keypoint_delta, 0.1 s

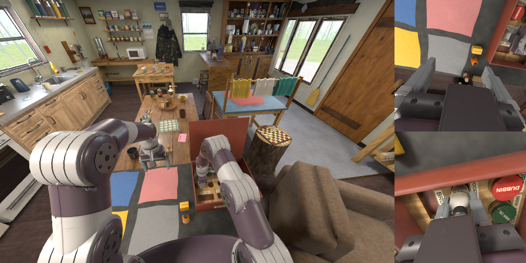R 29 823 462, 0 100 0, -12 0 99, 37. L -193 537 383, 0 100 0, 99 0 13, 94. Base. Camera 894, 0 63 77, 100 0 0

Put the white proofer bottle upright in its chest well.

R500506500499500504500500495 L500500500 B500500500
